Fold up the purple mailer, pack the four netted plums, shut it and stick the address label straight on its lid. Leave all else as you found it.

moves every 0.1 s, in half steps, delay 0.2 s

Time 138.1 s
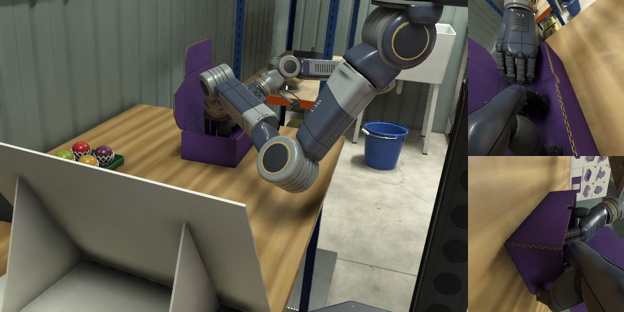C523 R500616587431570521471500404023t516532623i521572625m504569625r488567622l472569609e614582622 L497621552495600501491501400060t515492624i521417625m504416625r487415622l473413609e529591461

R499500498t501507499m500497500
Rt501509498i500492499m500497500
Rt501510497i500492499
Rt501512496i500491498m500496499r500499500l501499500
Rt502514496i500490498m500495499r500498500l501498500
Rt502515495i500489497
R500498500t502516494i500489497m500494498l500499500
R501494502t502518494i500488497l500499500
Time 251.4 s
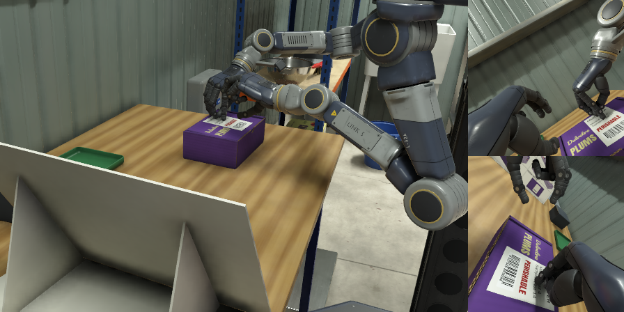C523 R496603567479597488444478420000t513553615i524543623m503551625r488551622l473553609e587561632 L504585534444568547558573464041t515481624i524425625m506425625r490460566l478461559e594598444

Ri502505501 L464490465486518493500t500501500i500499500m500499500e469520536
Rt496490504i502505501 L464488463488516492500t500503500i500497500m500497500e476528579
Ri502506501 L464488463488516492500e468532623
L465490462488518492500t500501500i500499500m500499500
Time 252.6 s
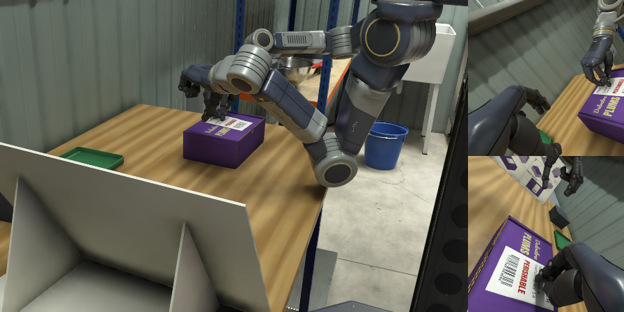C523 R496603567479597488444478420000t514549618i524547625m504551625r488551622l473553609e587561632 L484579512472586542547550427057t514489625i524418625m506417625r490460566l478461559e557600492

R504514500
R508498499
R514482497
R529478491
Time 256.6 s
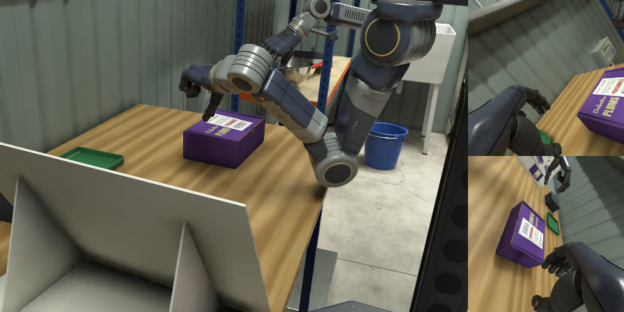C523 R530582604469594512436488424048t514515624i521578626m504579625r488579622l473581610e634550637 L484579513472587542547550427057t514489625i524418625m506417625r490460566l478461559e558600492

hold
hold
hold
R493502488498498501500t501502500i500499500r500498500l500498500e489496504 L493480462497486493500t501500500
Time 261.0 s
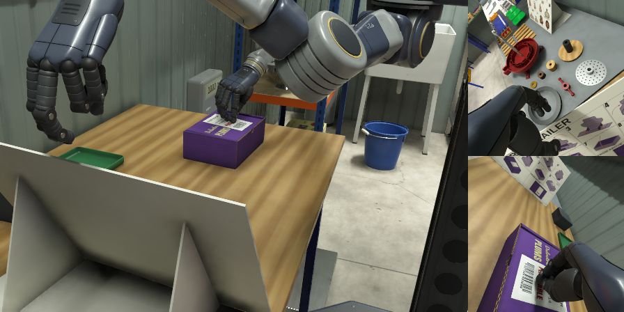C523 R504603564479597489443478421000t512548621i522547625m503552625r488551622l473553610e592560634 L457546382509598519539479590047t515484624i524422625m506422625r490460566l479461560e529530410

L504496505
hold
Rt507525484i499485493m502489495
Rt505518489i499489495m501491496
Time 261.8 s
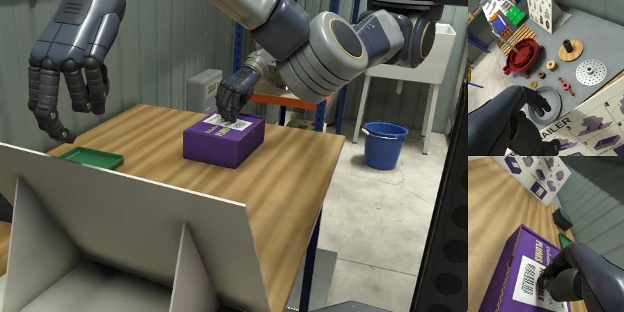C523 R504603563479597489443479420000t511551621i519547624m502553626r488551622l473553610e592560634 L458545382508598519539479590047t515484624i524422625m506422625r490460566l479461560e529531409

R521448526503502503500t499492501i501507502m500502500r500503500l500503500e520466518
R526464533503502503500t499485502i502512503m500508501r500508500l500505500
R526480537505502502500t499488502i502509503m500505501r500505500l500505500
R526488537505504502500t501487502i502514503m501508500r500508500l499508500
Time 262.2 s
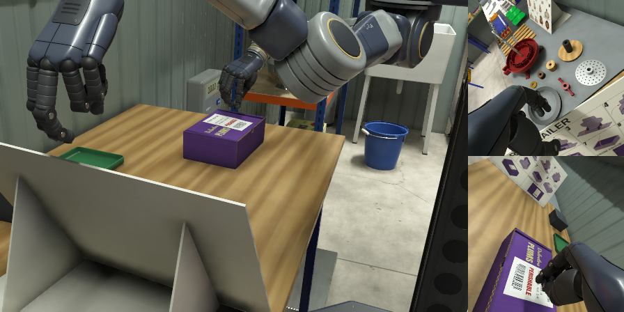C523 R506593568478597491442480421000t511546620i523547625m502554626r488553622l473555610e594554637 L457545382509598519539479589047t515484624i524422625m506422625r490460566l479461560e529531409

R528490536506504504500t502496501i500507500m501502499r500503500l500504500
R528488538506504504500t502494501i499509499m501506499r500507500l500507500
R528488538505502502500t502498501i498504499m500503500r500503500l500503500
R526488539505502502500t501494501i499507499m500506500r500506500l500507500e536488505
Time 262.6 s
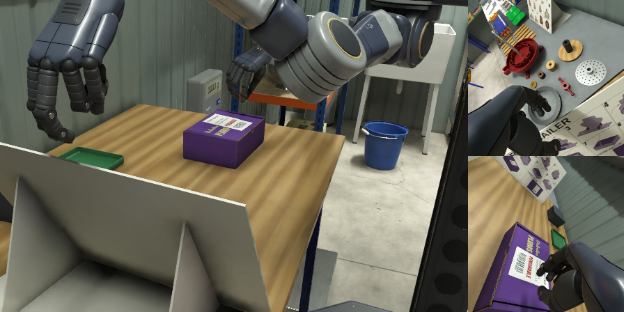C523 R512591576476597496441482421013t512532623i524560627m503561626r488560622l473562610e603553639 L457545382509598519539479590047t515484624i524422625m506422625r490460566l479461560e529531409

R526488539506504504500t501497501i498503500m500503500r500503500l500504500e538484504
R528488536506504504500t501494501i499506500m500505500r500506500l500506500
R528488536505502502500t501497500i499503500m500503500r500503500l500503500
R528488536505502502500t501495500i499505499m501505500r500506500l500505500
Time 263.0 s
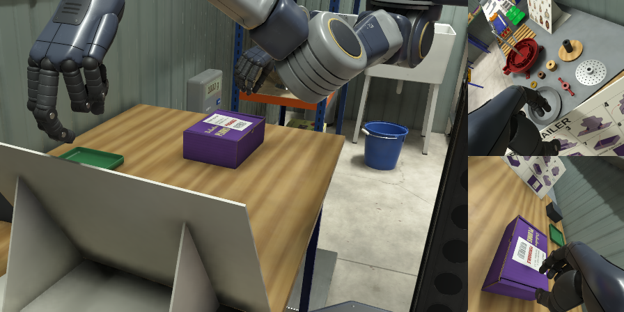C523 R517588585473596501439484422024t514527624i522567626m503566626r488566622l473569610e613550640 L457545382509598519539479590047t515484624i524422625m506422625r490460566l479461560e529531409

R526488539505504502500t501499500i499501499m501502500r500502500l500502500
R526490539505504502500t500495501i499505500m500505500r500506500l500506500
R528490536506504504500t500497501i500503500m500503500r500503500l500503500
R528488536508504503500t500494500i500506500m500506500r500506500l500506500e536490494
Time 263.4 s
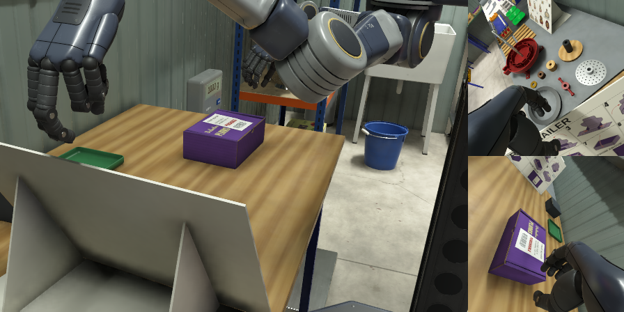C523 R523585593471596505438486423033t515523624i521571625m504571626r488572622l473573610e622550640 L457545382509598519539479590047t515484624i524422625m506422625r490460566l479461560e529531409

R526488537507502501500t500498500i500501500m500501500r500501500l500501500e537488496
R526488537505502502500t500494500i500506500m500506500r500506500l500506499e536494492
R526490537505504502500t500495500e535498490
R518494523e519498494
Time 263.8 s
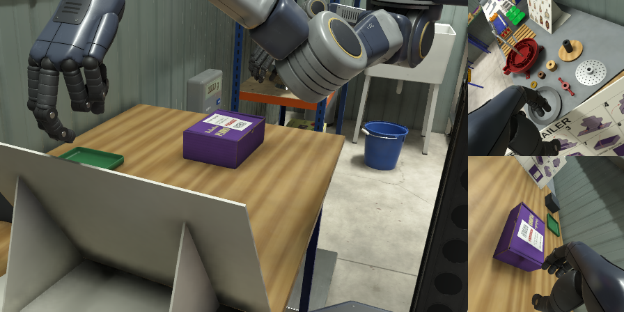C523 R528583602469595510436488424043t515518625i521575626m504576626r487576622l473578610e631549638 L457545382509598519539479590047t515484624i524422625m506422625r490460566l479461560e529531409

R507496508
hold
hold
hold
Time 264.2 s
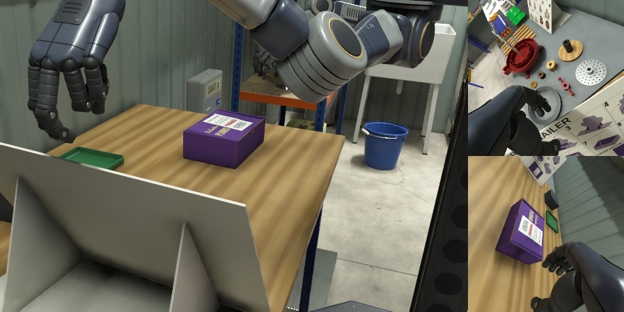C523 R531582606469594513435489425052t515513625i521580626m504581626r487581622l473583609e636548637 L457545382509598519539479590047t515484624i524422625m506422625r490460566l479461560e529531409

R503500501501500502500
Lt500501500
Lt500506501i500493501m500496500r500500503l500500501
Lt500516501i499483501m499487501r499500521l502504510
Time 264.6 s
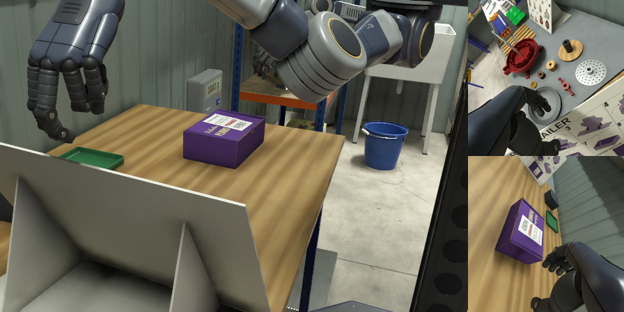C523 R530582606468594513435489425052t515513625i521580626m504581626r487581622l473583609e636548637 L457545382509598519539479590047t515484624i524422625m506422625r490460566l479461560e529531409

Lt500523500i498480500m498478501r497477548l500493535
Lt500522498i497483498m498477500r496444551l495462547
Li498489498r498441531l491434530
Lr500457507l493448509
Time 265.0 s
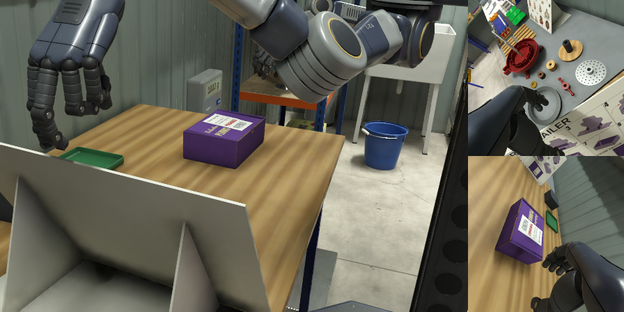C523 R530582606468594513435489425052t515513625i521580626m504581626r487581622l473583609e636549637 L457545382509598519539479590085t515504625i522403626m505405627r489451604l479462585e529531409

Li500497499r501482498l498474495
Lr500491499l500490495
Lt500498501i500503501r500499499l500495498
L503502501t500493502i500506502m500502500
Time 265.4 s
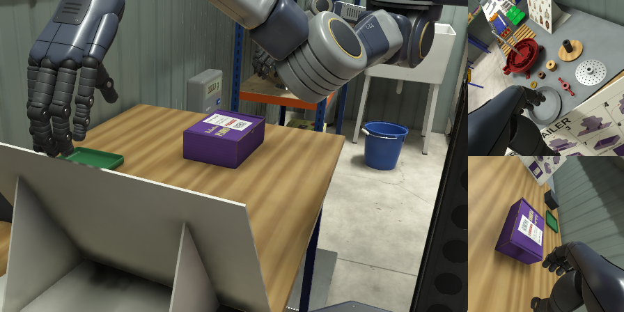C523 R530582606468594513435489425052t515513625i521580626m504581626r487581622l473583609e636549637 L457545382509598519539479590096t515512623i521395624m504394626r487396622l472401605e529531409

L503506501t500496501i500504501m500504499r500505500l500502501
L502508499t500497501m500504500r500503500l500501501
L502508499t500496500i500503500m500505500r500505500
L503506501t500496501i500502500m500501500l501503502
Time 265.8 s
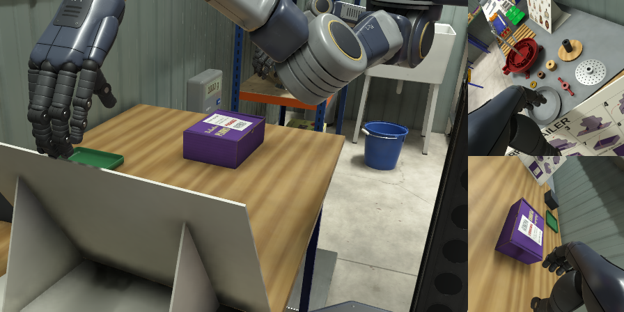C523 R530582606468594513435489425052t515513625i521580626m504581626r487581622l473583609e636549637 L457546382509598519539479589095t515508624i521400626m504397625r487398622l472398604e529531409

L503506501t500486502i500507501m500504500r500505500l501505502
L503506501t500497500i500503500m500505500
L503506501t500493501i500504501m500503500r500504500l500503501
L502506499t500506498i500499499m500502500l500503501
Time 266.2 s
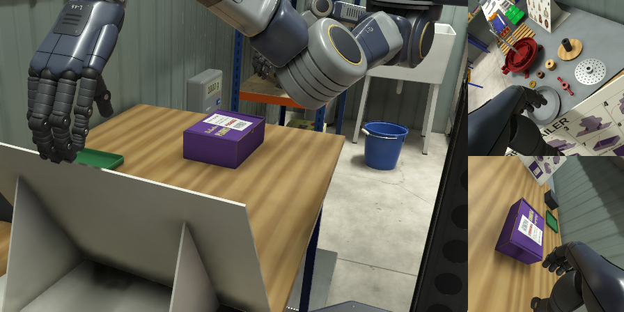C523 R530582606468594513435489425052t515513625i521580626m504581626r487581622l473583609e636549637 L457548382509598519539479590081t515499626i521405626m504401625r487403621l473403606e529533409

L502506499t500502499i500502499m500505500r500505500l500504502
L503506501i500501499
L503506501t500493500i500504500m500505500r500505500l500505502
L504508500t500497500i500505500m500505500r500504500
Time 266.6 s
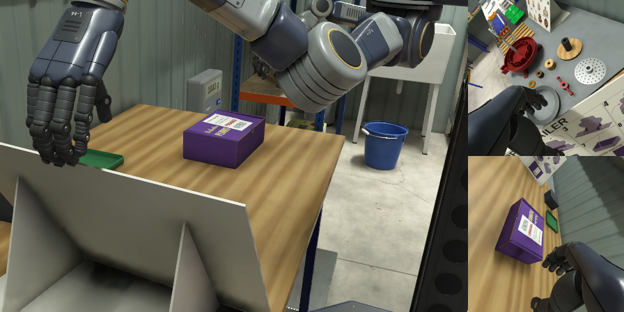C523 R530582606468594513435489425052t515513625i521580626m504581626r487581622l473583609e636549637 L457550382509598519539479590079t515500625i521407625m504406625r487408621l473406607e530534409

L502506499t500491499i500505500m500505500r500505500l500505501
L502506499t500498499i500504500m500505500r500504500
L503506501t500497500i500505500m500505500r500505500l500505500
L503506501t500495500i500505500m500505500r500504500
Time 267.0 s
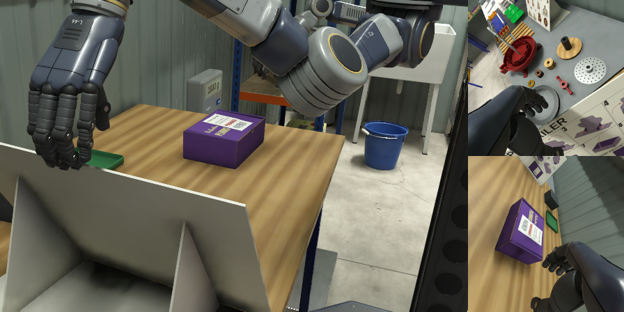C523 R530582606468594513435489425052t515513625i521580626m504581626r487581622l473583609e636549637 L457552382509598519539479590068t515495625i521412625m504412625r488412621l473412609e530535409

L503506501t500495500i500505500m500505500r500505500l500505500
L503508501t500496500i500505500m499505500r500504500
L502510499t500496500i500505500m499505500r500505500l500505500
L500514500t500496500i500505500m500505500r500504500e507504497
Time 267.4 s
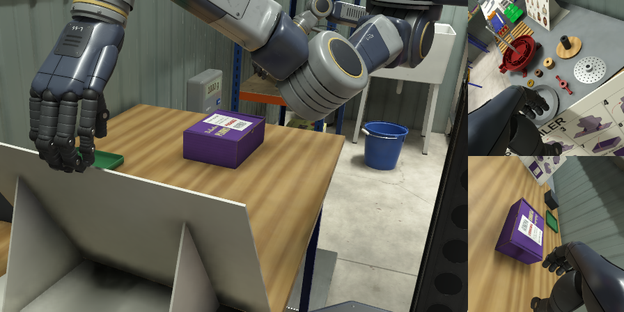C523 R530582606468594513435489425052t515513625i521580626m504581626r487581622l473583609e636549637 L457554382509598519539479590055t515489624i521418625m504419625r488419621l473418609e530537409

L501524502t500496500i500505500m500505500r500505500l500505500e507512497
L503538501t500496500i500505500m500504500r500504500l500503500
L503538501t500496500
L503518501t500498500i500501500
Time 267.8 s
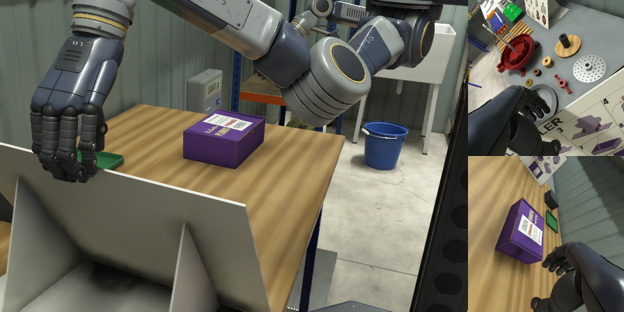C523 R530582606468594513435489425052t515513625i521580626m504581626r487581622l473583609e636548637 L457559382509598519539479590045t515484624i521424625m504425625r488424621l472423609e531538408

Lt500491499i500505499m500503499
Lt500498500i501500500m500501500
Lt500496500i500504500m500505500r500505500l500505500
Lt500497500i500504500
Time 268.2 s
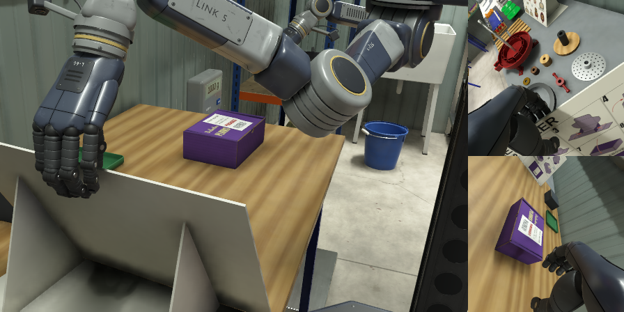C523 R530582606468594513435489425052t515513625i521580626m504581626r487581622l473583609e636548637 L457563382509598519539479590035t515478624i521429625m504428625r488426621l472424609e532542408

Lt500496500m500505500r500505500l500505500
Lt500496500i500504500m500505500r500505500l500505500
Lt500497500i500504500m500505500r500505500l500505500
Lt500496500i500504500m500505500r500505500l500505500
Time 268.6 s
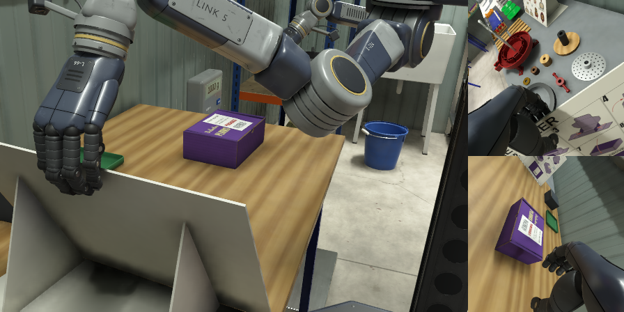C523 R530582606468594513435489425052t515513625i521580626m504581626r487581622l473583609e636548637 L457563382509598519539479590027t515475624i521433625m504433625r488432621l472430609e532542408

Lt500496500i500504500m500505500r500505500l500505500
Lt500496500i500504500m500505500r500505500l500505500
Lt500496500i500504500m500505500r500505500l500505500
Lt500496500i500504500m500505500r500505500l500505500
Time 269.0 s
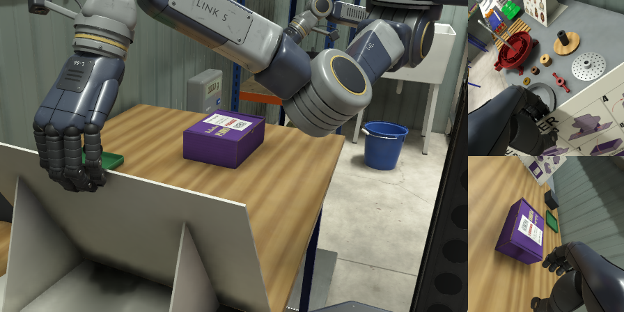C523 R530582606468594513435489425052t515513625i521580626m504581626r487581622l473583609e636548637 L457562382509598519539479590017t515470624i521438625m504439625r488438622l472436609e532542408

Lt500496500i500504500m500505500r500505500l500505500
Lt500496500i500504500m500505500r500505500l501505500
Lt499496500i500505500m500505500r500505500l501503500
Lt499496500i500505500r500504500l501500500
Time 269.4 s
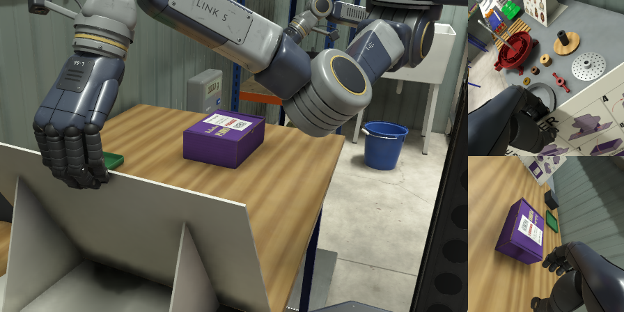C523 R530582606468594513435489425052t515513625i521580626m504581626r487581622l473583609e636548637 L457562382509598519539479590007t516466624i521443625m504446625r488444622l472442609e532542408

Lt499500500i500505500m500501500
Lt501487496i500505498m501504498r500502499l500502499
Lt503473488i499512494m501508495r501505498l500502499
Lt506461478i499518490m501512493r501506497l500502499
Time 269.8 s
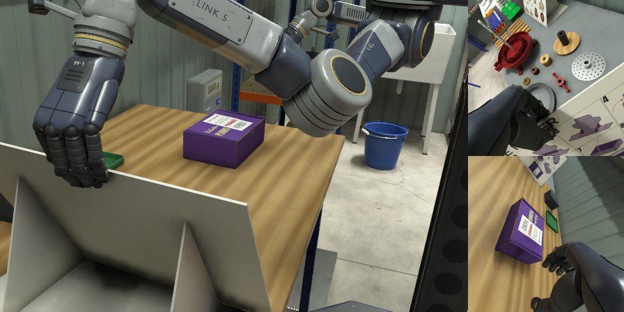C523 R530582606468594513435489425052t515513625i521580626m504581626r487581622l473583609e636548637 L457562382509598519539479589002t515464625i521448626m504448626r487447622l473443609e532542408

Lt505463479
Lm501512494r501507497
Lt505465480i500519490m501513493l501502500
hold
hold
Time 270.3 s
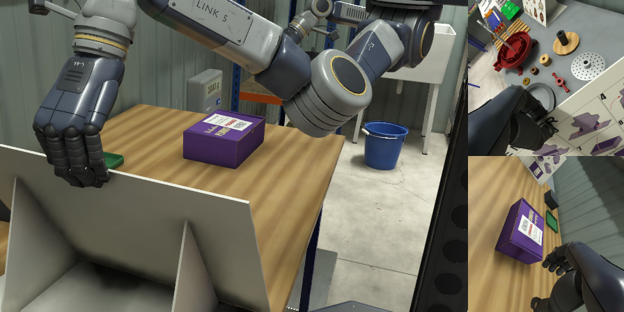C523 R530582606468594513435489425052t515513625i521580626m504581626r487581622l473583609e636548637 L457563382509598520540479589000t515460623i519448625m505449625r487448622l472444609e532542408

hold
L504498505498514501500
L508498510498530501500
L509498511500536500500
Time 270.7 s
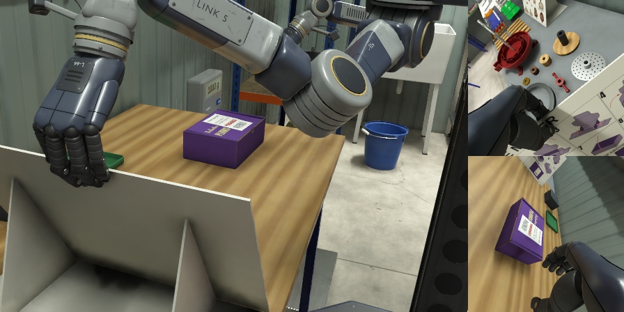C523 R530582606468594513435489425052t515513625i521580626m504581626r487581622l473583609e636548637 L457563382509598519540479589000t516460623i521448625m508449626r487449622l473445609e532542408

L509500511502536499500t503466481m497514492l500501500
L507500512500536500500
L508498514500538500500
L510500513500538500500i498523488r500501500l500501500e514504492
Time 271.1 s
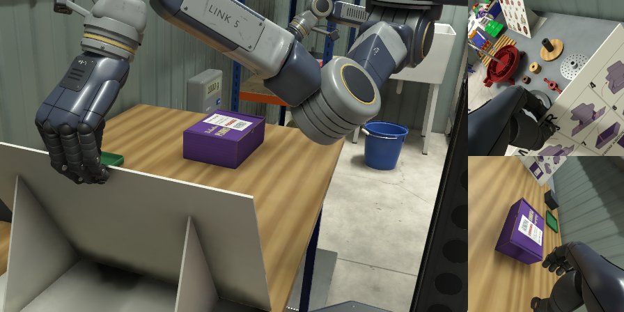C523 R530582606468594513435489425052t515513625i521580626m504581626r487581622l473583609e636548637 L458563384513598517560479577000t518459623i522447625m507450625r488452620l473446609e535545407

L509500511500538500500t500468482m499511493
L509498511500538500500
L510500513500536500500m500508495r500501500l500501500
L513500521498536501500i499525487m502504498
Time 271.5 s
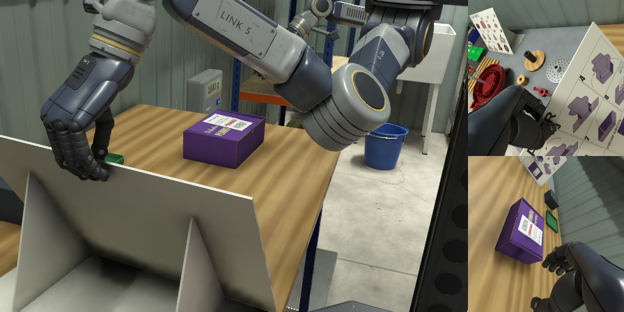C523 R530582606468594513435489425052t515513625i521580626m504581626r487581622l473583609e636548637 L459563387517598512579479557000t520459623i520445625m505452624r488454620l473447609e538546406

L516500530498534501500t496469483
L517502536498534501500
L518502540498534501500t493469483r500501500l500501500
L519500542498532501500t492469482i499524488
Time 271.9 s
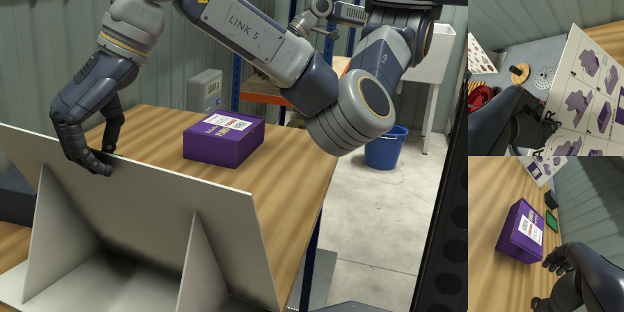C523 R530582606468594513435489425052t515513625i521580626m504581626r487581622l473583609e636548637 L461562391520598508591479535000t523458622i520446625m504455623r488455620l473448609e540548405

L518498540499532503500e512510497
L516498541499534503500t491469482r500501499l500501500
L517500543499534503500
L517500543499534503500t490469483
